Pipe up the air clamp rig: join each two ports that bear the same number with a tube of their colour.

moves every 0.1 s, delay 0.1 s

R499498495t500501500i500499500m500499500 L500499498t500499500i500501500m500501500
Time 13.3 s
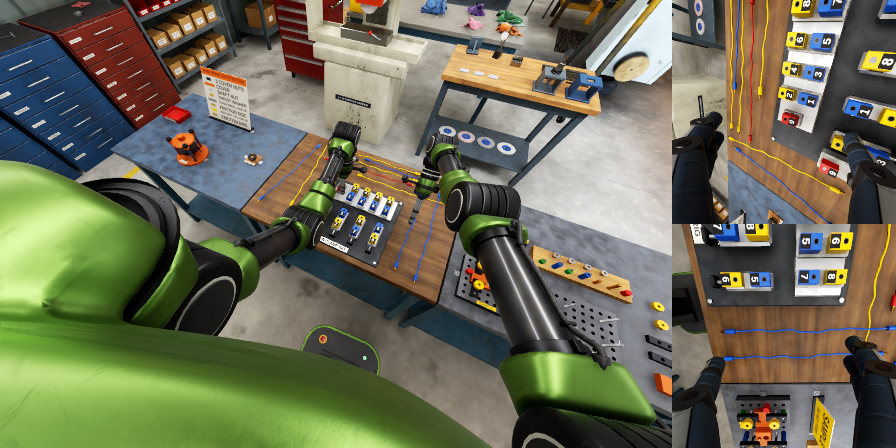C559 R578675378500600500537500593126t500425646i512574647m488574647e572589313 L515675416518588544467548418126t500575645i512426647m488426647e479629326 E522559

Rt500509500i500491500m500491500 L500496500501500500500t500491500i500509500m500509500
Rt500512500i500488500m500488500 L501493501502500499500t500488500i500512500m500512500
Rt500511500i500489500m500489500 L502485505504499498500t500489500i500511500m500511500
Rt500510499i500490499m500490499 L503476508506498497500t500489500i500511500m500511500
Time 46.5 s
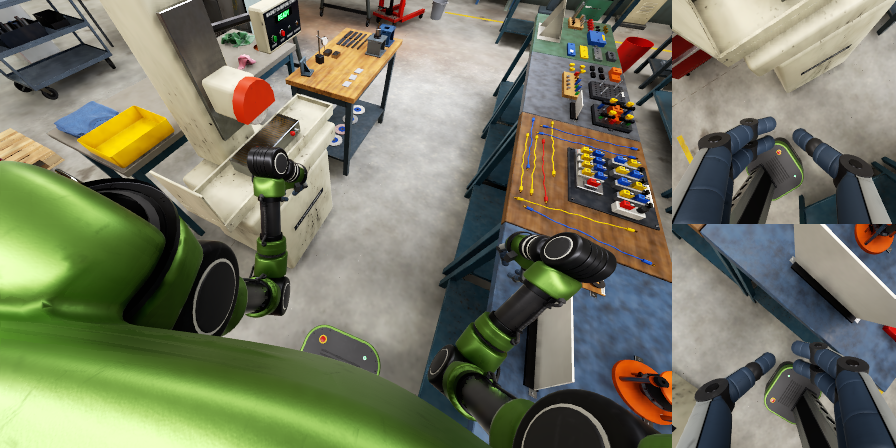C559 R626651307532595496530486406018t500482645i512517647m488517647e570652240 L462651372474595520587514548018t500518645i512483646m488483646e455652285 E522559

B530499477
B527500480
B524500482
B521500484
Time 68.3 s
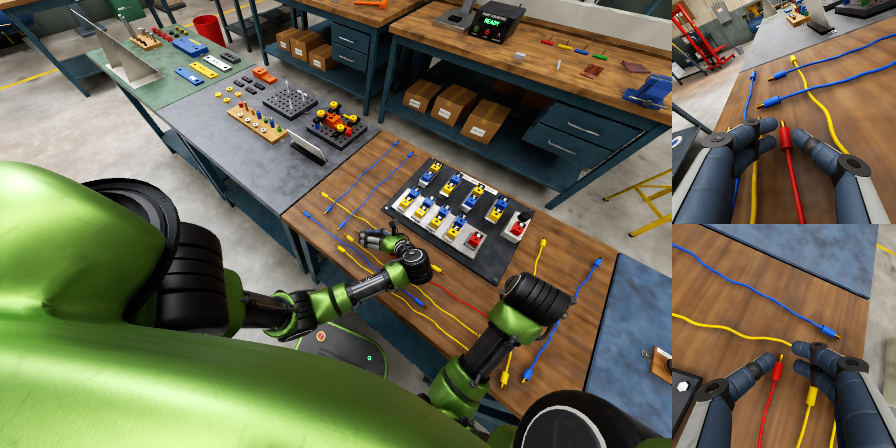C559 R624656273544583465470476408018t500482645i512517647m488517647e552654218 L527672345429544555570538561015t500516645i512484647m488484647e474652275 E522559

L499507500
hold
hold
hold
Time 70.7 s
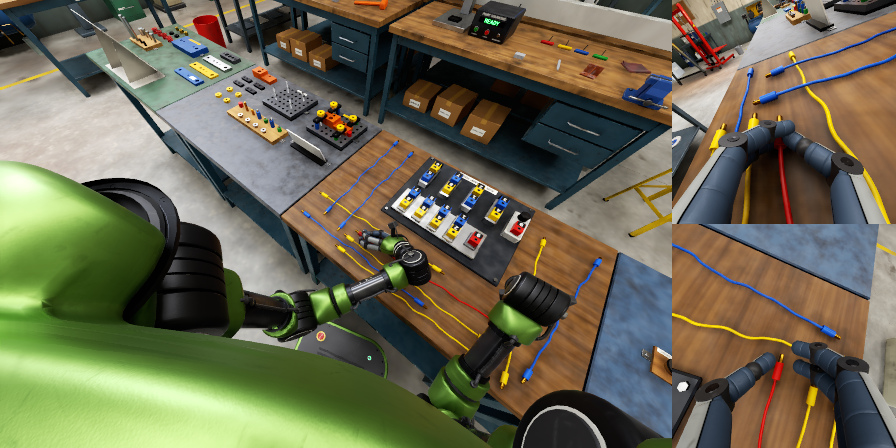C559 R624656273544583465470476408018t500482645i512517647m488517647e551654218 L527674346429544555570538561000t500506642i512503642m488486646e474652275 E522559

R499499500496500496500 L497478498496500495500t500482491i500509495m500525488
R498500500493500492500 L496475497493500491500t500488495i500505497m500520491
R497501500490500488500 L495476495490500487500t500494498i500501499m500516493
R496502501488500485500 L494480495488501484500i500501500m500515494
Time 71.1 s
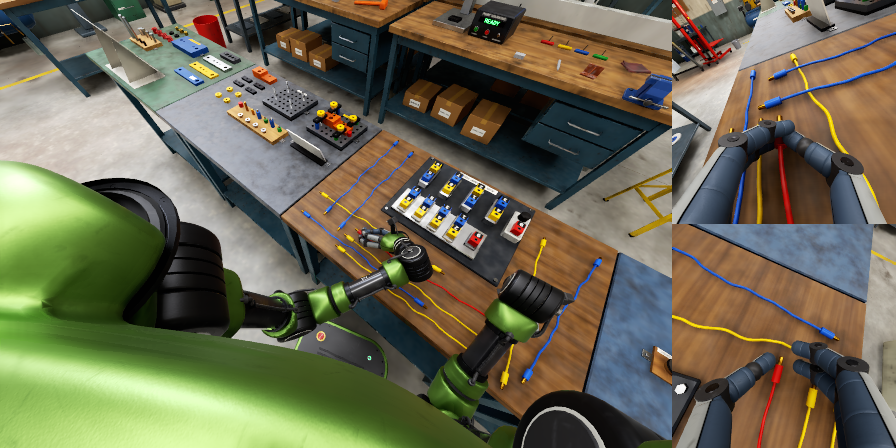C559 R624656273547580462469474408018t500482645i512517647m488517647e552654218 L527669345431549553572537559000t500507642i512502642m488486646e474652275 E522559

R495502502487499483500 L493484494487501482500
R493503503487499483500 L493487494487501482500
R491503504488499483500 L494490493488500484500
R489507505489500484500 L496493494491498488500
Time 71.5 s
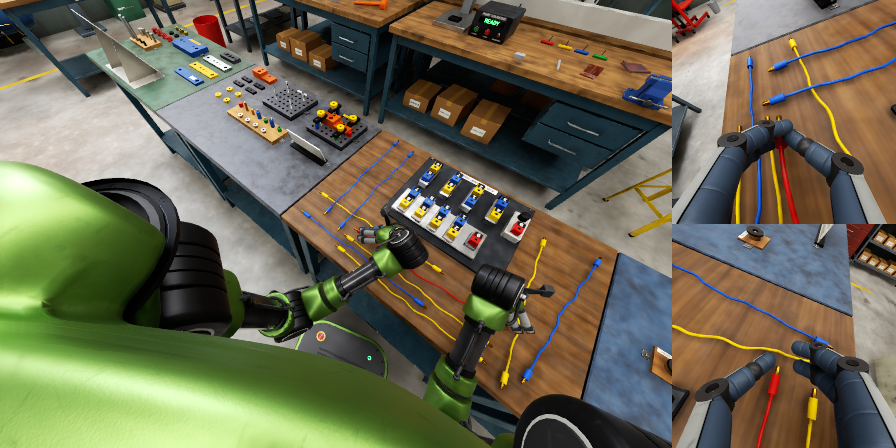C559 R623656273558566453465468412018t500482645i512517647m488517647e552653214 L525664344441566546578532554000t500508643i512501643m488486646e471652275 E522559

R488513506490500486500 L497495494494497493500
R490519505492500490500 L498497495497496497500
R492522503494500494500
R495519501 L500499498500498500500
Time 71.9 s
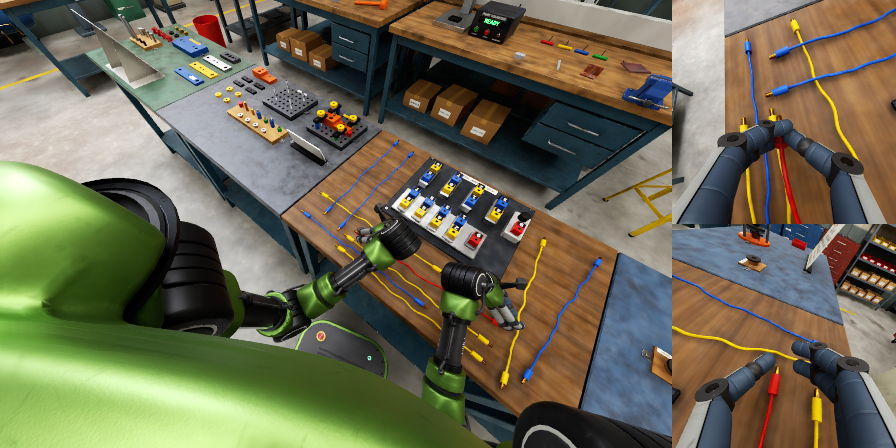C559 R620659275568549446459464416018t500482645i512517647m488517647e554653211 L525662342450578538581526553000t500508643i512501643m488486646e470653275 E522559

R497514500
R499508500
hold
R499501499 Lt500492497i500503498m500516493
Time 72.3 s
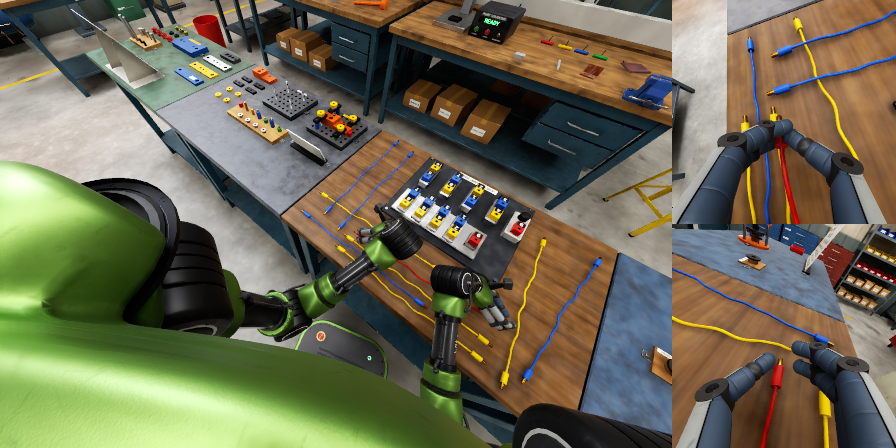C559 R619665276570544444458462418018t500482645i512517647m488517647e554653210 L525662341449578537580526554000t500508643i512501643m488486646e471652275 E522559

hold
hold
hold
hold
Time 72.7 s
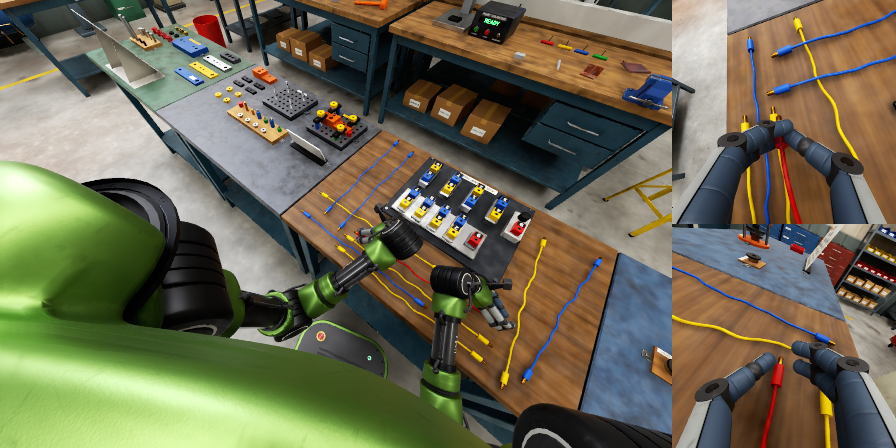C559 R619665275570544444458462418018t500482645i512517647m488517647e554653210 L525662341449578537580526554000t500508643i512501643m488486646e471652275 E522559

R499503500t500502499i500498499m500498499
R497506500500499499500t500507497i500494498m500494498
R496511500t500503499i500497499m500497499
R495514500501498499500t500508497i500493498m500493498
R496514500t500497502i500503501m500503501
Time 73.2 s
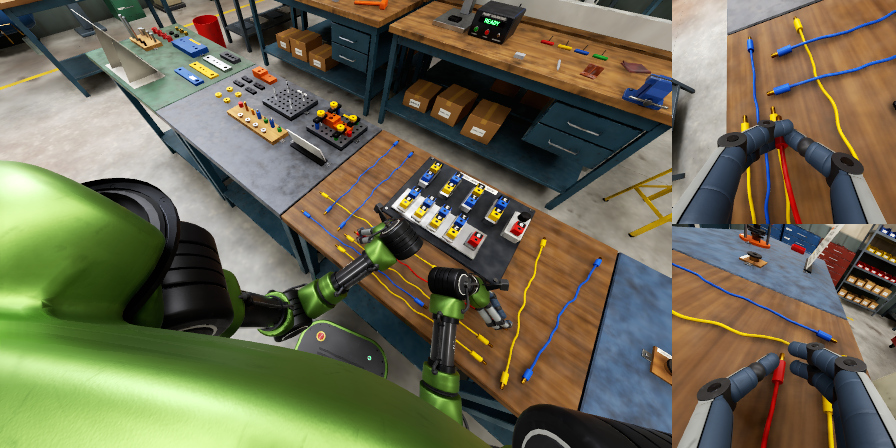C559 R618667276571544444458462418010t500486643i512513645m488513645e554653209 L525662341449578537580526554000t500508643i512501643m488486646e471652275 E522559

R498513500
R499511500
R499510499t500497501
R499508499
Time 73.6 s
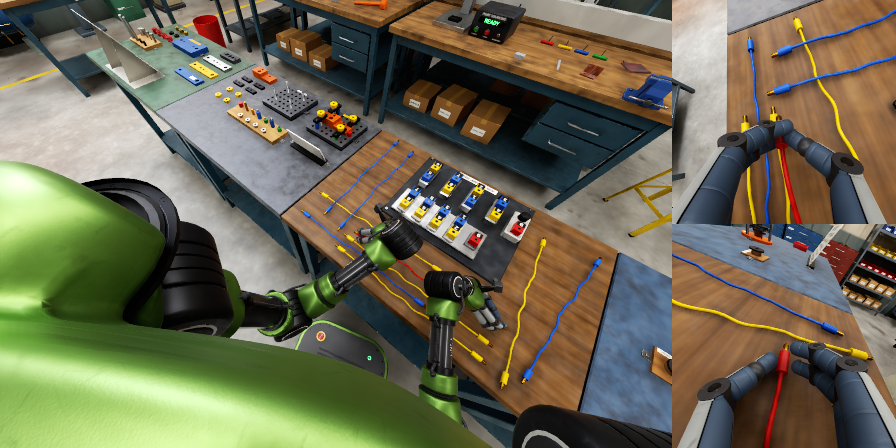C559 R618672276571544445459463417014t500484645i512515646m488515646e554652208 L525662341449578537580526554000t500508643i512501643m488486646e471652275 E522559

R499506499
hold
R499504499
Rt500498501
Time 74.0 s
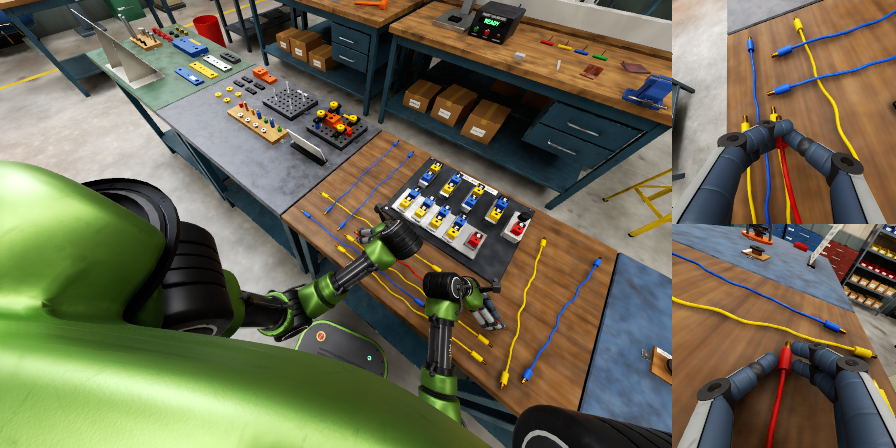C559 R618673276572543446459463417014t500485645i512516646m488516646e554652208 L525662341449578537580526554000t500508643i512501643m488486646e471652276 E522559

hold
Rt500497502
Rt500496502
Rt500495502
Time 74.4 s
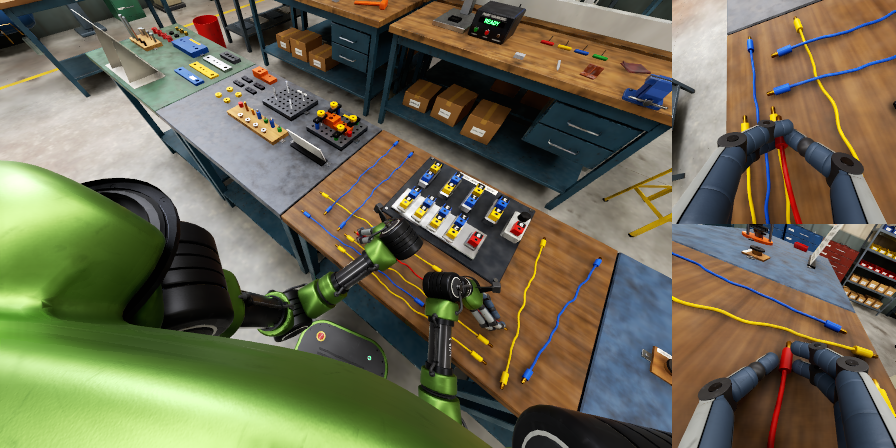C559 R618674276572543446459464417013t500485645i512516646m488516646e554652208 L525662341449578537580526554000t500508643i512501643m488486646e471652275 E522559

hold
Rt500494502
hold
Rt500493502
Rt500503501i500496501m500496501
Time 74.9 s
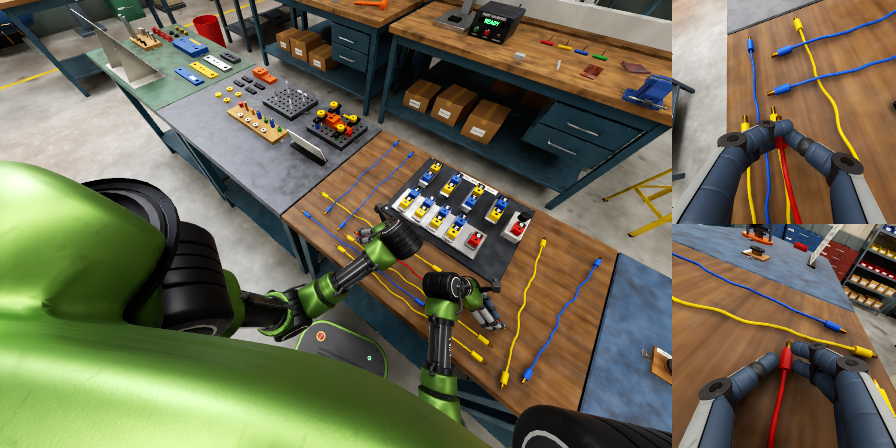C559 R618673276572543446459464417014t500485645i512516646m488516646e554652208 L525662341449578537580526554000t500508643i512501643m488486646e471652276 E522559

Rt500504500
Rt500504500i500495500m500495500 Lm500517493
Rt500499500i500494499m500499499
Rt500499500i500494499m500499499
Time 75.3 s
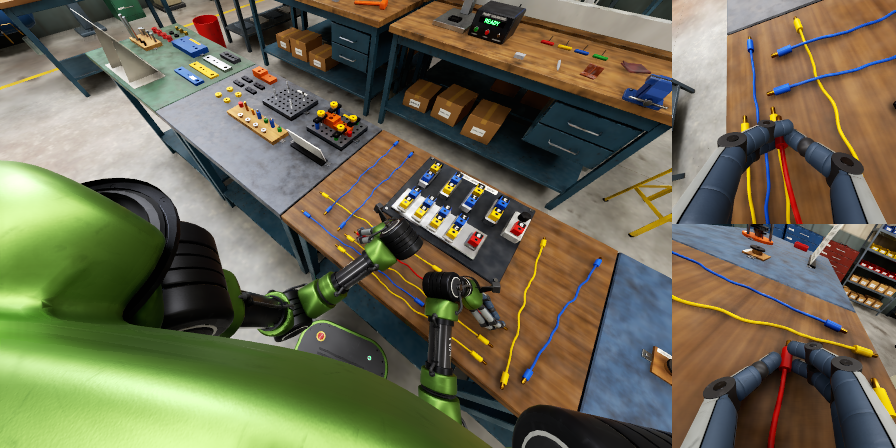C559 R618674276572543446459463417007t500489645i512512647m488514647e554652208 L525662341449578537580527554000t500508644i512501643m488486646e471652275 E522559

Ri500495500
Ri500496501
Rt500505498i500497498m500494498
Rt500517492i500488493m500485494
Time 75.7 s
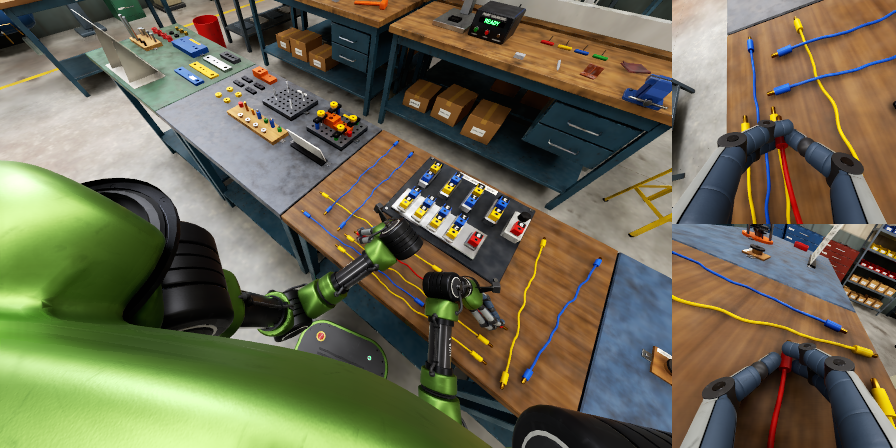C559 R618674276572543446459463416005t500488645i512506647m488514647e554652208 L525662341449578537580526554000t500508644i512501643m488486646e471652275 E522559

Rt500527484i500480488m500475488
Rt500527483i500481489m500472486
Rm500471485
Rt500524485
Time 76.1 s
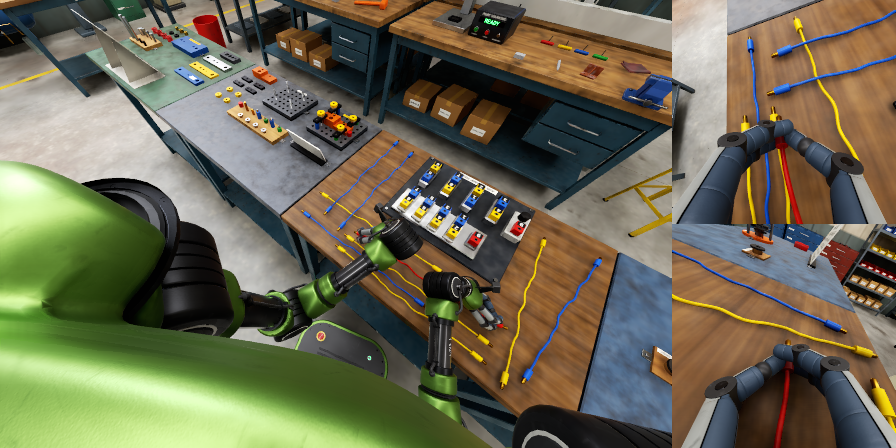C559 R618674276572543445459463417000t500494642i512497642m488514647e554652208 L525662341449578537580526554000t500508644i512501643m488486646e471652275 E522559

Ri500487492
hold
Lt500492498m500517492
R499500498
R499496498
R500486499500500501500 L500499499
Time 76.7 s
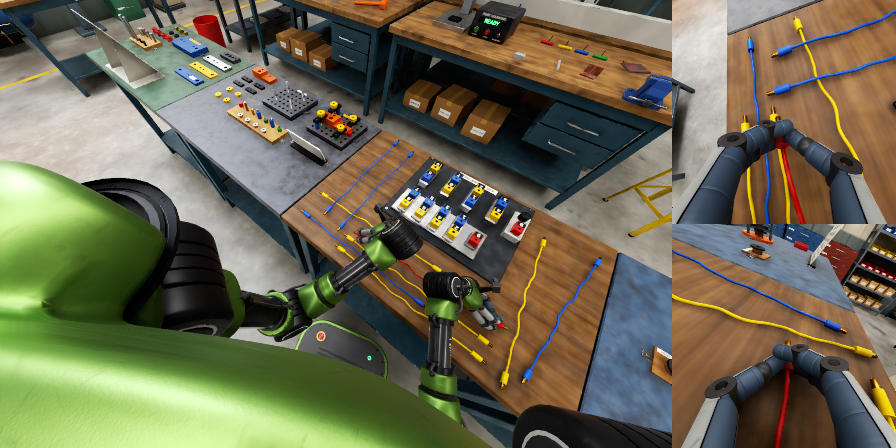C559 R618674276572543445459463417000t500494642i512497642m488514647e554652208 L525662341449578537580526554000t500509645i512501643m488487646e471652275 E522559

R501474501501500502500t500521488i500488493m500472486 L502498499499501499500t500490496i500504499
R505462508503500506500t500516492i500493496m500476489 L510494499497502496500
R510454517505500513500t500511496i500497499m500481492 L520489500493503493500
R518451529508499520500t500507497i500499499m500483493 L534481501489505489500
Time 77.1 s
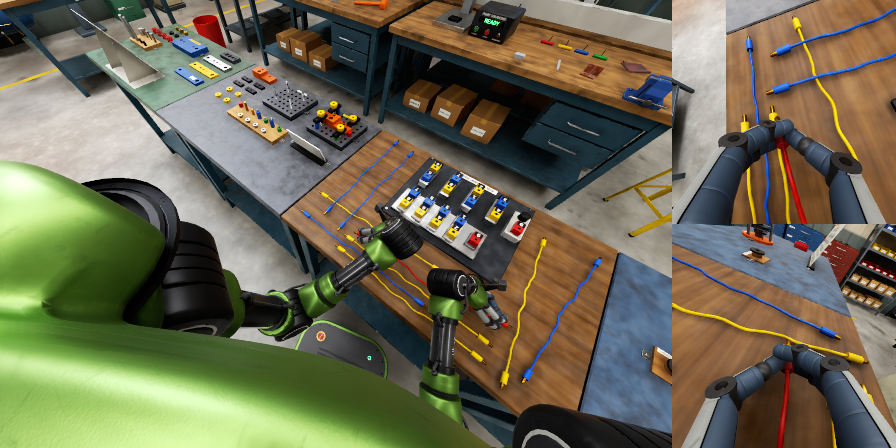C559 R618669276571545446460462417000t500493642i512497642m488514647e554653210 L525661341450578537580526554000t500509645i512501643m488487646e471652276 E522559

R527452542512496526500t500508497i500499499 L548474501485507485500
R533456551515494530500t500512495i500496498m500481492 L559468501482509482500
R538459557517492532500t500509496i500498499m500484493 L567465500481509481500
R539461560518492532500i500497499 L572463499480509482500t500488494i500505497m500519491
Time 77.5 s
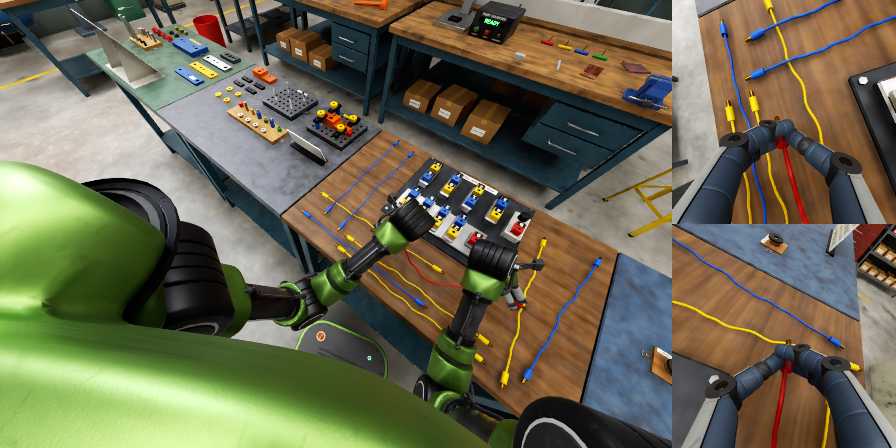C559 R624655287559565452470463412000t500492643i512499643m488514647e560654232 L537656341462588529586522546000t500509645i512502643m488487646e482649283 E522559

R540462561518491532500m500483493 L574463498480509482500t500484492i500507495m500521490
R540463561517491531500t500512494i500495497m500481491 L576463498480509482500t500481490i500510494m500524488
R541465561516491531500t500516492i500492496m500478490 L577464498481509482500t500479489i500511494m500526487
R539467560515490532500t500518490i500490494m500476488 L576465498481509482500t500476486i500513492m500528485
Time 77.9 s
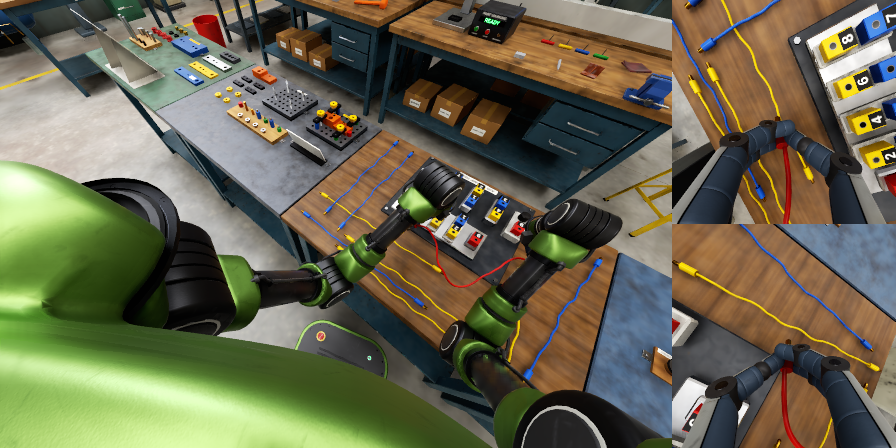C559 R638642309530592474493475403000t500492643i512499643m488514647e581645257 L565643340486599508594511531000t500508644i512503642m488487646e498639294 E522559

R537470558515490532500t500521488i500488493m500473486 L575468497481509482500t500474484i500515491m500531483
R534474554516489533500t500523486i500487492m500471485 L573474496481507481500i500514491
R530481549517490533500t500524485i500486491m500470483 L569481496481506481500t500475485
R525492541517491532500 L562492496482504482500
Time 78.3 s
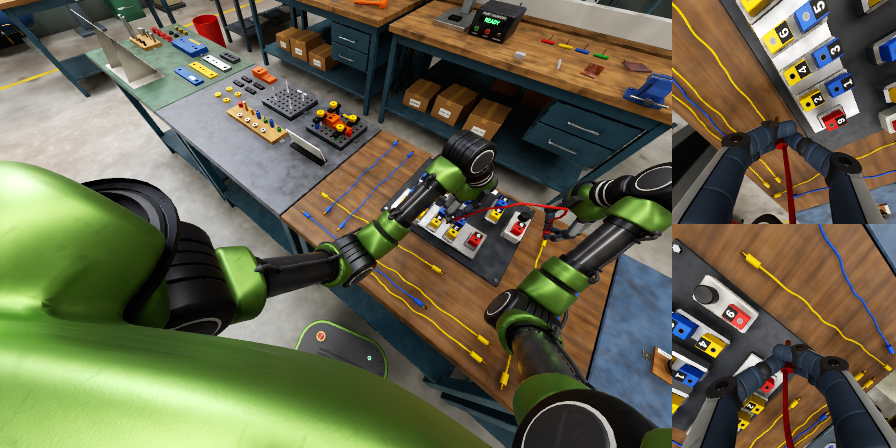C559 R650632329497600491510491401000t500493643i512497642m488514647e604628270 L590633339505599487598498520000t500507644i512505642m488487646e510626303 E522559

R519506533515492528500t500523486i500487492m500469483 L552506496483503485500
R513521524513494522500 L538521497487501488500
R506533515509497515500 L524533498491500492500
R502538508 L512538499495499495500
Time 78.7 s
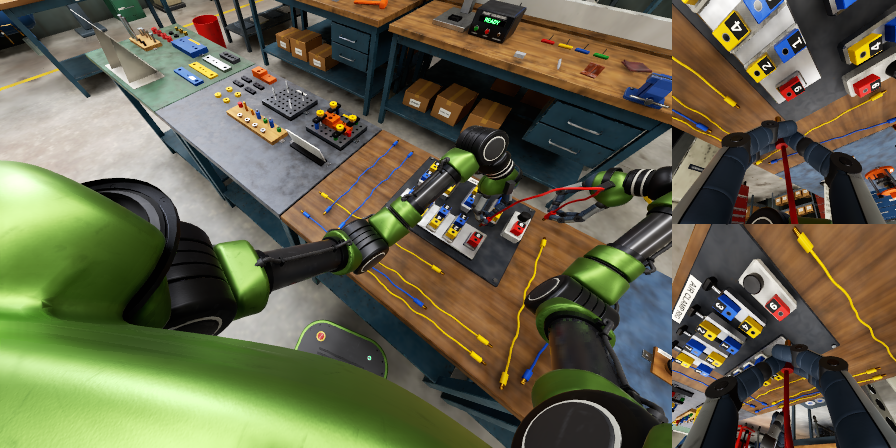C559 R657632342464593505520513403000t500493643i512496641m488514647e617615273 L609632337520592467597485517000t500507644i512505642m488487646e515618308 E522559

R499537503 L504537499
R498530500501500501500t500518490i500491495m500473486 L500530499t500480489i500509494m500527486
R498521499t500513494i500495497m500477489 L498521499t500485493i500505497m500523489
R498512499t500507498i500499500m500481492 L498512499t500491497i500501500m500519492
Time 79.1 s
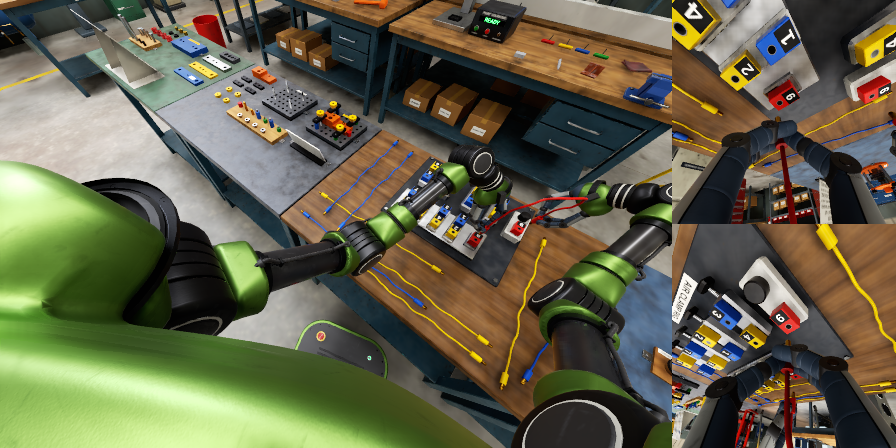C559 R658644344457590509519518404000t500493643i512496642m488514647e617616271 L613644337524590463597482519000t500508644i512505642m488487646e513621307 E522559

Rt500507498i500499500m500482492 L498506499t500492497m500518492
Ri500499499 Lt500491496
Rt500510496i500498499
hold
